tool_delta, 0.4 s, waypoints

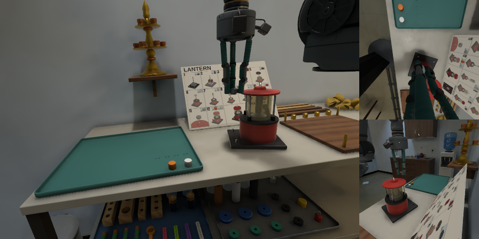R 156 86 544, -1 100 0, -79 -1 61, 30. Base. Camera 286, -2 30 95, 100 7 0

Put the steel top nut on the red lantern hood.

R426461469500500498493 B500500499
